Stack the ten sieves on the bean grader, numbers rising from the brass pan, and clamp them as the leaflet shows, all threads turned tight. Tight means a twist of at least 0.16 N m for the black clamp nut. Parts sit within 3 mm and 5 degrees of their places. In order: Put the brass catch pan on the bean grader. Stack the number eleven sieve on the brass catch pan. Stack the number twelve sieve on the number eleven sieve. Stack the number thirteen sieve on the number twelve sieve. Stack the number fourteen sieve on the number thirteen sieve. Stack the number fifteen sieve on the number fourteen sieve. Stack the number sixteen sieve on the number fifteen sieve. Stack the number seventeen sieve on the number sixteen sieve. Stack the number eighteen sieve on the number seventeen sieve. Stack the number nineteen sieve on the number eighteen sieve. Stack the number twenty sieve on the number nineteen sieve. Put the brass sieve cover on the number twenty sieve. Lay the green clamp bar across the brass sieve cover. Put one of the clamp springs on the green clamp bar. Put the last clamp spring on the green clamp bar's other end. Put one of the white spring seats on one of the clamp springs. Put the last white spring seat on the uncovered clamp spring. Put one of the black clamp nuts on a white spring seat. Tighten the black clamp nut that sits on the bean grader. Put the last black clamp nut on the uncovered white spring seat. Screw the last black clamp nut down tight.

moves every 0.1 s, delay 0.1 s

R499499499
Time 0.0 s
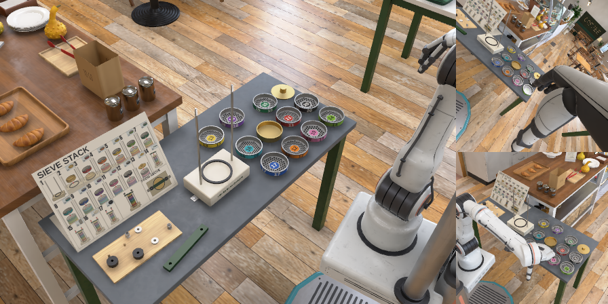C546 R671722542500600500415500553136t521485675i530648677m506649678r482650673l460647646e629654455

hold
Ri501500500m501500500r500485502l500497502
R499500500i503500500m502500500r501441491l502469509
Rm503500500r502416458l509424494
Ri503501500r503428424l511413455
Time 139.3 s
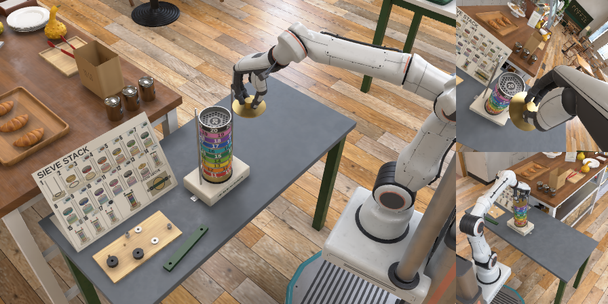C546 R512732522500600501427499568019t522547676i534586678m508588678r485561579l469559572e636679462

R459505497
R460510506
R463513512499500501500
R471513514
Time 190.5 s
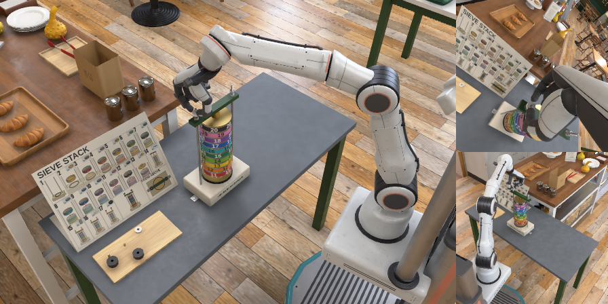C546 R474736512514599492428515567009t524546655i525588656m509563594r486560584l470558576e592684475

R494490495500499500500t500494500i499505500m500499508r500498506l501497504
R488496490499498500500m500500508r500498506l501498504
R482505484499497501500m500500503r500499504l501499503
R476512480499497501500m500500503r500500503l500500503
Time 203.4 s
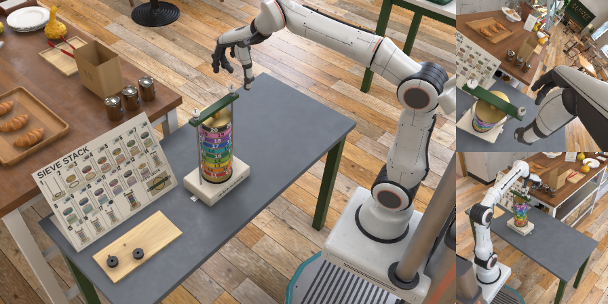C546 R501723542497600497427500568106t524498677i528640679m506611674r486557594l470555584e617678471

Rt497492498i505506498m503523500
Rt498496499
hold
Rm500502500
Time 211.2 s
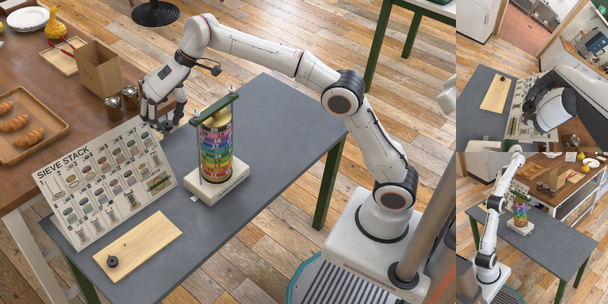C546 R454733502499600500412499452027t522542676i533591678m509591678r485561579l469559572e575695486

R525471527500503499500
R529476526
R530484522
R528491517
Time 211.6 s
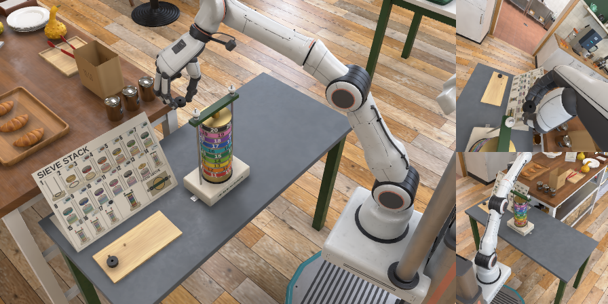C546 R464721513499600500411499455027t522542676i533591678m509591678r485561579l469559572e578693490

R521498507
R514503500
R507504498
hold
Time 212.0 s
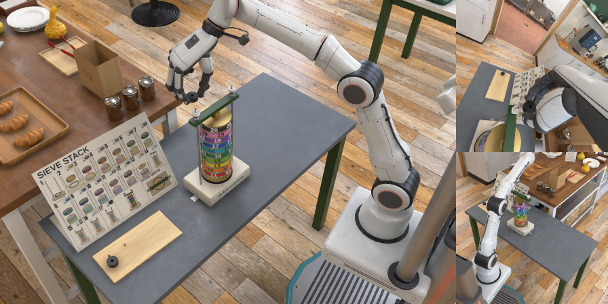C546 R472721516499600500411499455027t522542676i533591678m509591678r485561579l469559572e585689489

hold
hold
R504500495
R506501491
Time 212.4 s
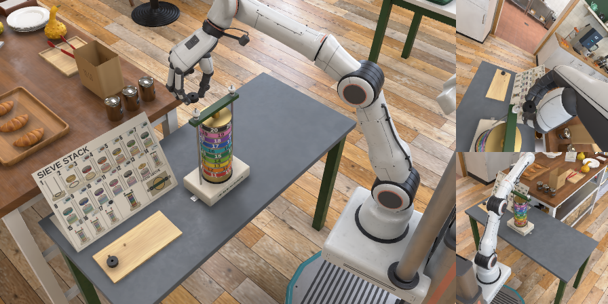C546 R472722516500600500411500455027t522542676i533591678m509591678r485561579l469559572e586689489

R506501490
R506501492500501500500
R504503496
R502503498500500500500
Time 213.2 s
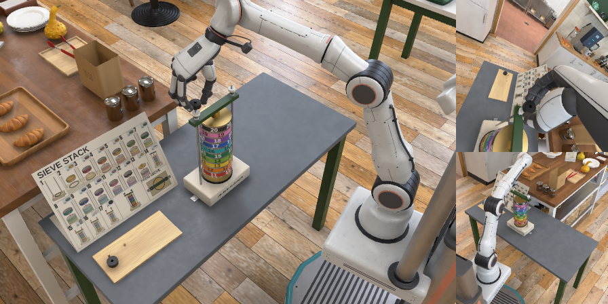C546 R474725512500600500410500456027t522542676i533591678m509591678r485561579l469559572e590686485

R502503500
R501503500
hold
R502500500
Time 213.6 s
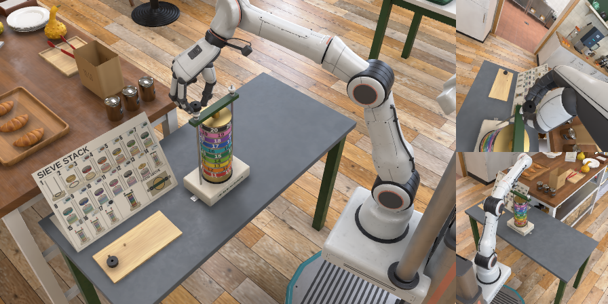C546 R474727512500600500410500456027t522542676i533591678m509591678r485561579l469559572e591686485

hold
hold
R501500500
R501501500
R502502500
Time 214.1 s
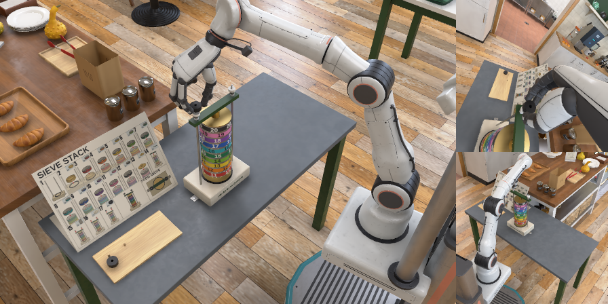C546 R474727512500600500410500456027t522542676i533591678m509591678r485561579l469559572e591686485

R502501500500501500500
R502500500500508500500
R502500500500516500500
R502500500500519500500
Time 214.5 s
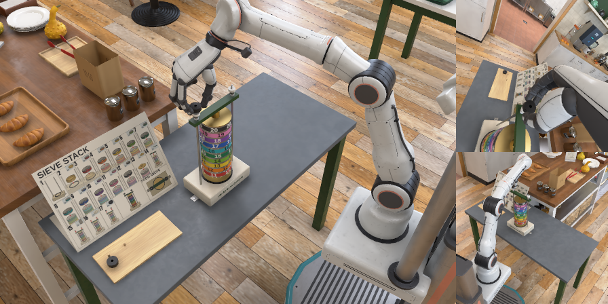C546 R474728512500600500408500460027t521542676i533591678m509591678r485561579l469559572e592685484

R502500500501519500500
R502500500501520500500
R502500500501520501500
R502501500501520501500
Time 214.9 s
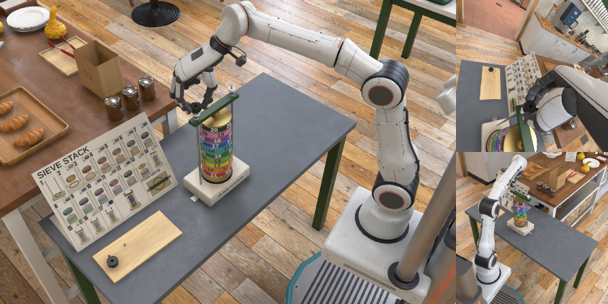C546 R474728512501600499401500488027t521542676i533591678m509591678r485561579l469559572e599682479

R501501500501518500500t500508498i500495499m499495499
R501500500501511500500t500503500i500498500m500498500
Rt500499500i500501500m500501500
R502501501500501500500i499502500
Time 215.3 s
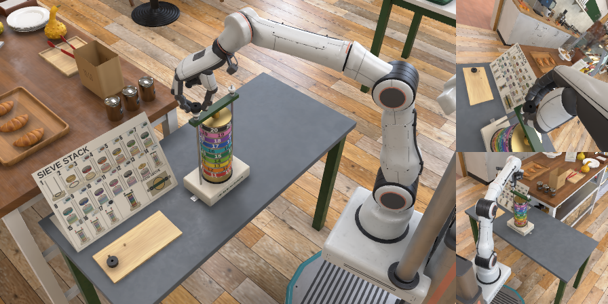C546 R474728512500600500401500512028t520542676i534590678m509591678r485561579l469559572e603681476

Rt501498500i499503500m500502500
Rt500498500i500503500m500503500
Rt500494500i500506500m500506500r500499502l500499502
Rt500495500
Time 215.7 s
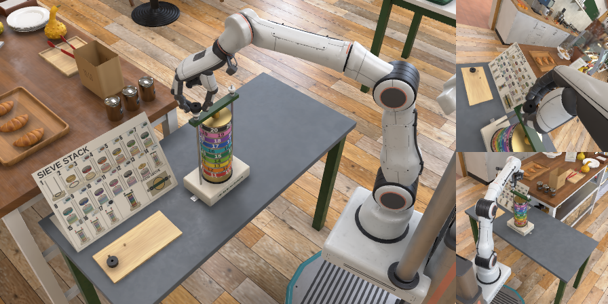C546 R474728512500600500401500513032t521540676i533594678m509593678r485561579l469559572e603681476

Ri500503500m500503500r500497508l501497507
Rr500498505l501498504
R501499500500500499500r501496506l501498508
R500500500499500494500r500499507
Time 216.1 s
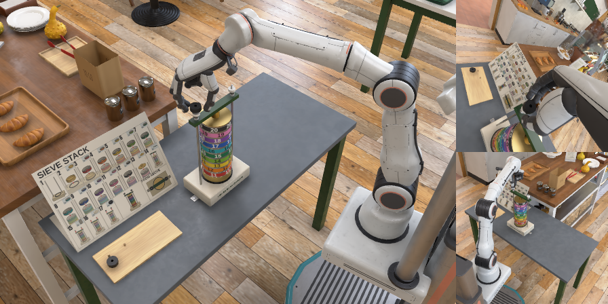C546 R474728512500600500401500513042t521535676i533598678m509598678r486558586l469557578e603681476

R498502500499500489500l501499506
R497503500498500487500r500501505
R497503500498500487500
R497503500498500487500
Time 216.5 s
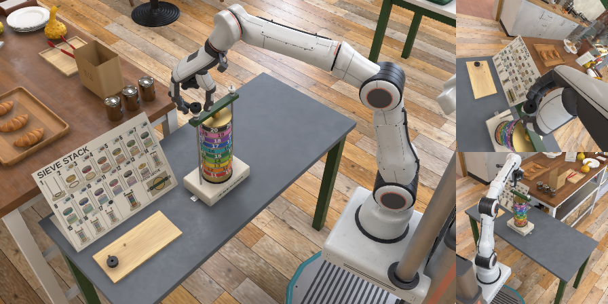C546 R474729512513599498402513513042t521535676i533598678m509598678r486557593l469555584e594684479

R496503499498500487500
R490501494
R482500488
R480499490500499499500
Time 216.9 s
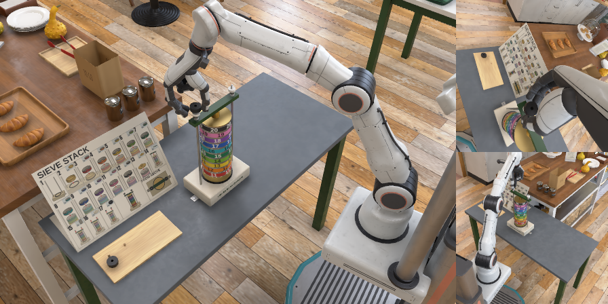C546 R471730511528596496405529513043t521534677i533598678m509598678r486557594l470555584e579691483

R480500497
R482500506t500508499
R486499514t497510499
R494500521t494510499
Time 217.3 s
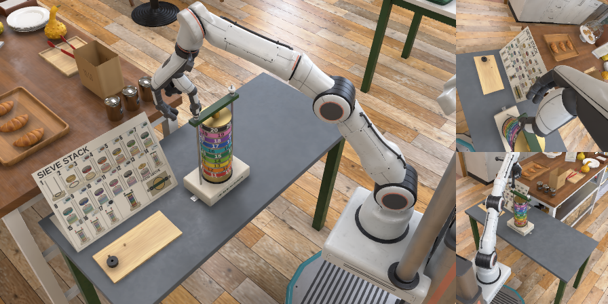C546 R463730508529596496405530512048t526529677i533598678m509598678r486557594l470555584e568700485

R503500524t491506499
R512500522t489499500
R519499515t490492501
R522499504t494488502
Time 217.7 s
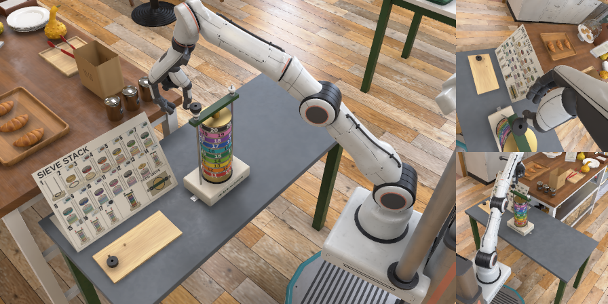C546 R462731516530595496405530512029t522548674i533598678m509598678r486557594l470555584e563705489

R521498495t498486502
R516499486t502488502
R510499482t505491501
R501499480t507494501
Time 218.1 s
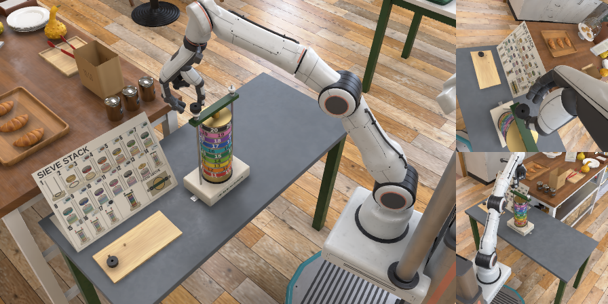C546 R469731516529595496405530512042t513535676i533598678m509598678r486557594l470555584e574695486

R492499482t508499500
R485500488t506502500
R483500496t505506500
R483499505t503509499
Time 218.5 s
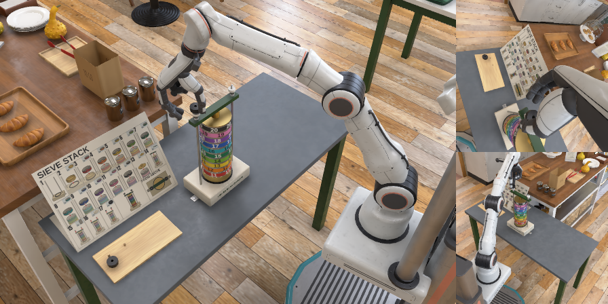C546 R467731508529596497405530512052t521525677i533598678m509598678r486557594l470555584e573695483

R486499514t500511499
R494500521t496511499
R503500524500500500500t492508499
R512499522t489502500
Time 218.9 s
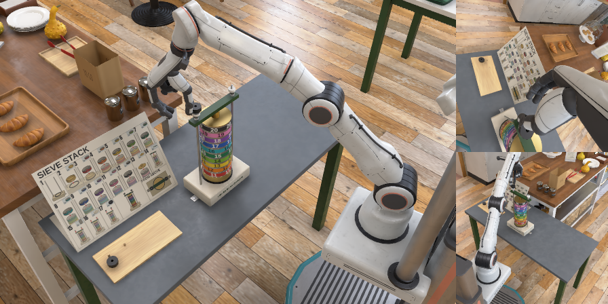C546 R460731511530595496405530512040t532537676i533598678m509598678r486557594l470555584e563705487

R519499516t488494501
R523499506t490487502
R523499495t495483503
R522499485t500484502
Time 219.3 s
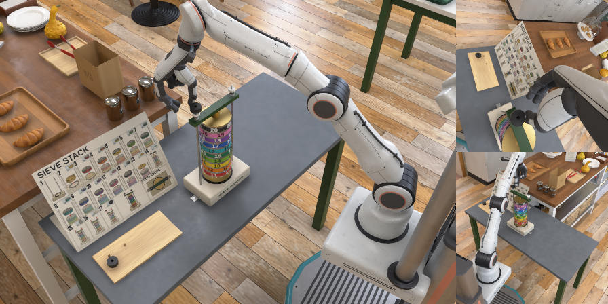C546 R466731518530595496406530513031t517546674i533598678m509598678r486557594l470555584e569700488

R519499481t503489502
R513499486t505494501
Rt504502500
Rt504505500
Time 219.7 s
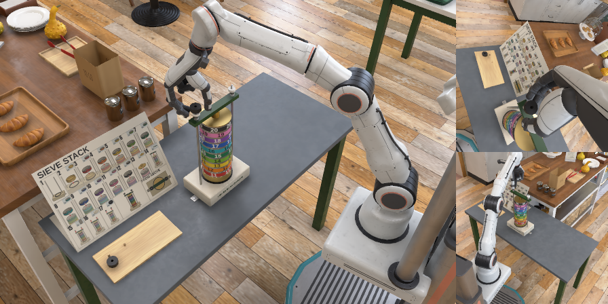C546 R473731512529596496405530512048t517529677i533598678m509598678r486557594l470555584e580691483

hold
R500498499
R491498494
R481499489t500501500
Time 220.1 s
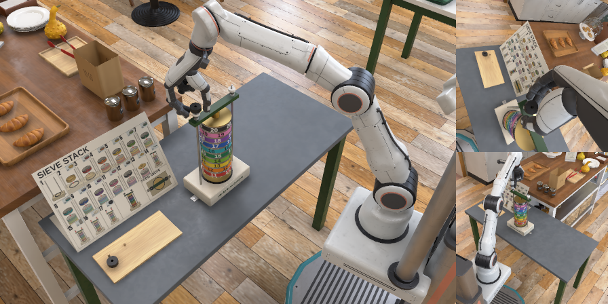C546 R473731512529595496405530512043t521534677i533598678m509598678r486557594l470555584e580691483

R478500491
R479499497
R482499506t499510498
R486500515t497511498
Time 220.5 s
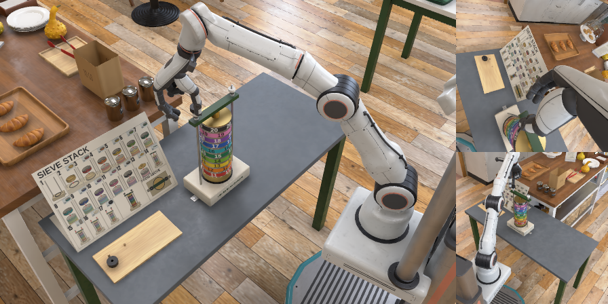C546 R464731508530595496405530512050t524527678i533598678m509598678r486557594l470555584e570698484

R495500522t495509498
R503500524t492504499
R513498520t491498500
R518499513t493494501
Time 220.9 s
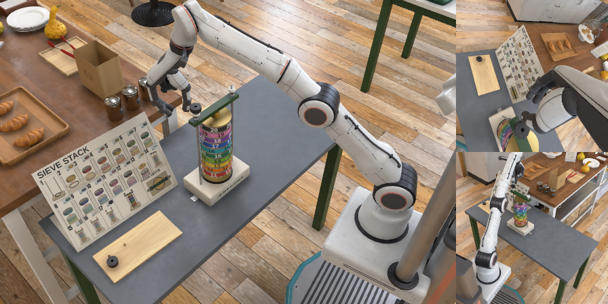C546 R460731514530595496405530513034t524544675i533598678m509598678r486557594l470555584e561707489

R522498504t496490502
R521498495t500488502
R517498486t503488502
R510499481t506491502
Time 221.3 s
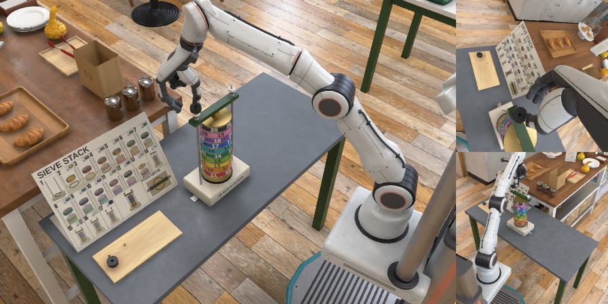C546 R467731517530595496405530512038t514539675i533598678m509598678r486557594l470555584e571698487

R500499479t508495501
R492499481t509500501
R485499488t508505500
R482499497t506509499
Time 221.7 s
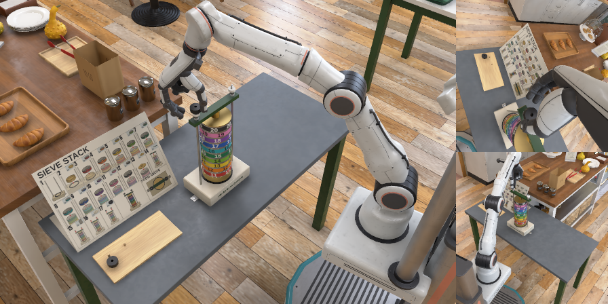C546 R468731510529596496405530512052t519525678i533598678m509598678r486557594l470555584e575694484

R483499506t502511499
R487500515t499512498
R495500520t496510498
R503500523t493506499
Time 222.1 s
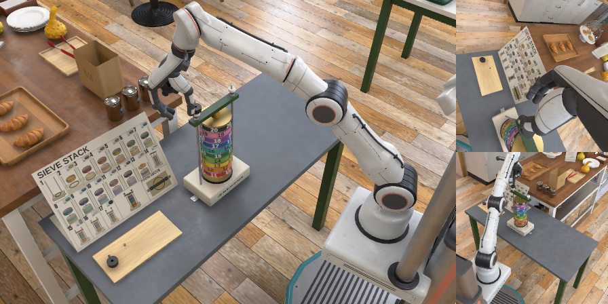C546 R460731510529595496405530512043t529534677i533598678m509598678r486557594l470555584e564704486

R513498520t490500500
R519499514t491495501
R522499504t493490502
R522499494t497486503
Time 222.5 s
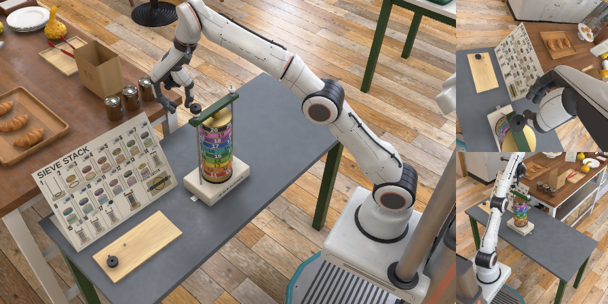C546 R463731518530595496405530512030t520547674i533598678m509598678r486557594l470555584e565703489

R516498485t501485503
R509498480t505488502
R500499479t509494501
R492499482t510500501
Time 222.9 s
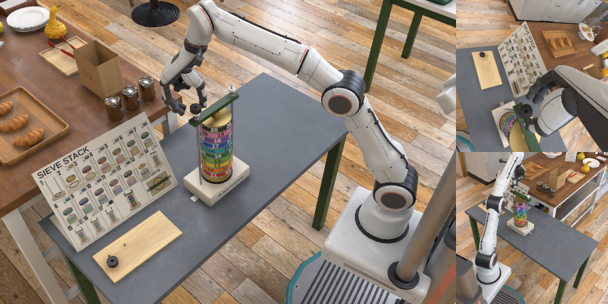C546 R470731514530595496405530512048t513530677i533598678m509598678r486557594l470555584e575694485

R485499489t509504500
R482499497t506508499
R483500506t502511499
R487500515t499512499
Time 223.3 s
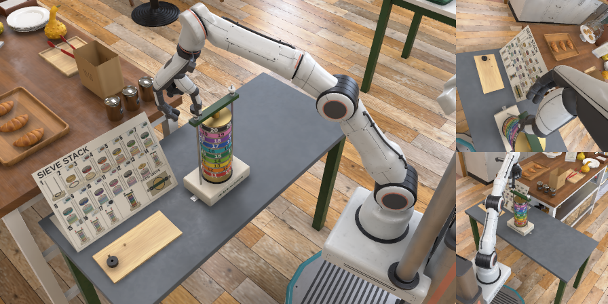C546 R464731508529595496405530512052t526525678i533598678m509598678r486557594l470555584e570698484

R492500520t496511499
R496499522t492508499
R500500518t491503499
R502501510t495498500
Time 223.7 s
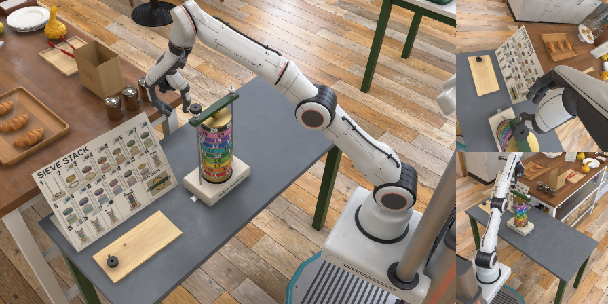C546 R459731514529596496405529513038t525539676i533598678m509598678r486557594l470555584e558711490

Rt499496500
R502499500500500500500
hold
hold
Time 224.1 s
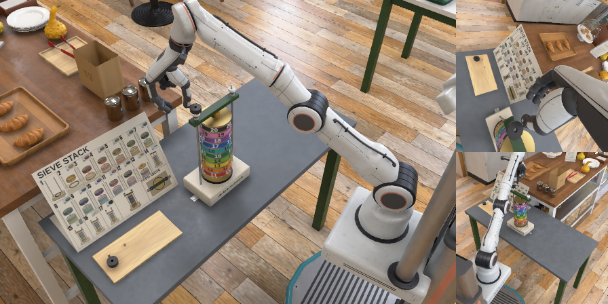C546 R459731517529596496405529513041t521536676i533598678m509598678r486557594l470555584e555716492

hold
hold
R503499500e504494499
Re506491498
hold
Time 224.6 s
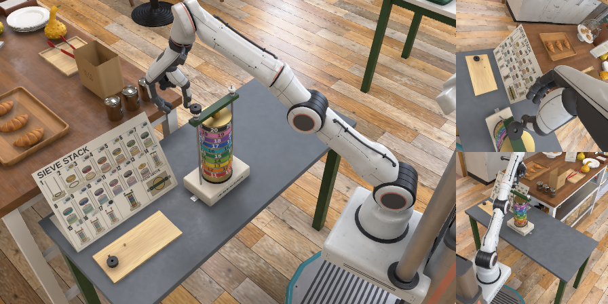C546 R459732517529596496405530512041t521536676i533598678m509598678r486557594l470555584e555715492

Rt500499501
hold
Rt500499500
R504498503
R511498508
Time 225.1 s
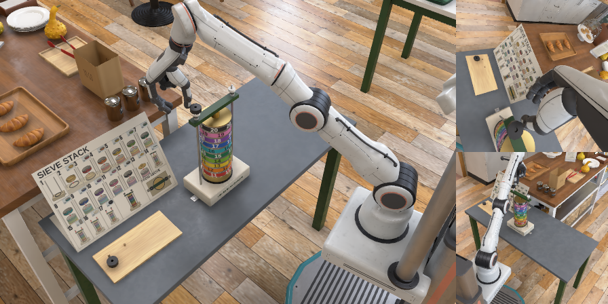C546 R459732517529596496405530512042t521535677i533598678m509598678r486557594l470555584e556713491

R517498513
R521498511
R524499502
R526499491
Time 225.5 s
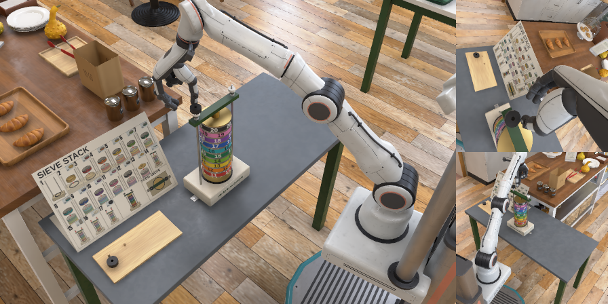C546 R464731521530595496405530512042t521535676i533598678m509598678r486557594l470555584e566703491

R521498480
R513498474501500501500
R507497480501500505500
R505495492502500510500
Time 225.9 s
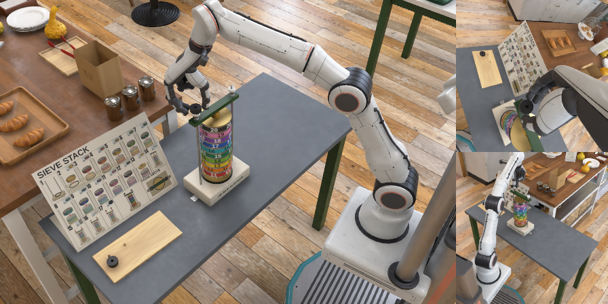C546 R473731514529596496405529512042t521535676i533598678m509598678r486557594l470555584e580691484

R506494499502500513500
R506494500502500514500
R505494501501500514500
R505494501502500513500
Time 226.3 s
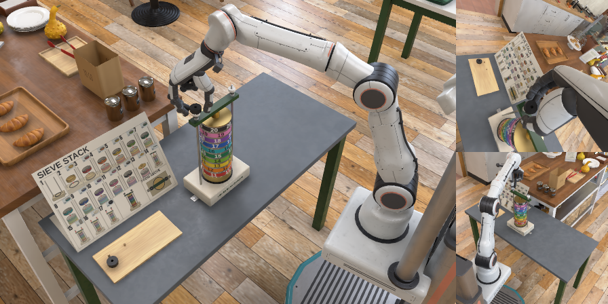C546 R473730512513599499402513513043t521535676i533598678m509598678r486557594l470555584e594684478

R504496501501500509500
hold
hold
hold
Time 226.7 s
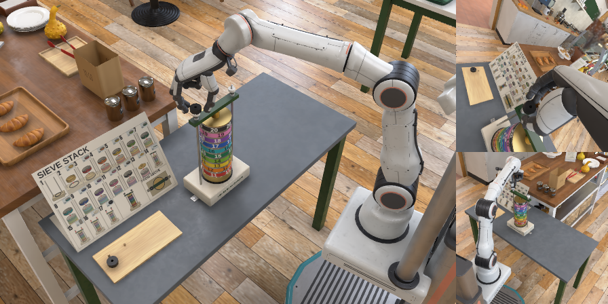C546 R474729512500600500401500513043t521534676i533598678m509598678r486557594l470555584e603681476

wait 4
Rt500504500i500494500m500495500
R501500500t500510500i500488500m500489500
Rt500511500i500492500m500489500
Rt500505501i500493500m500494500
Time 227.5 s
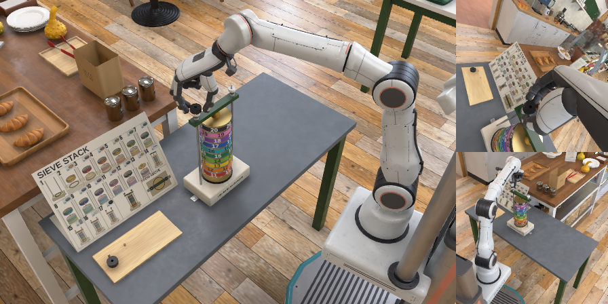C546 R474729512500600500401500513034t521538676i534593678m509593678r486557594l470555584e603681476

Rt500502499i500497499m500498499
R502500500500502500500t501510497i499493498m499494497r500501497l501501497
R502500500500514500500t502518494i498490496m499490495r500500496l501501496
R502500500500526500500t502520494i498490497r500500496
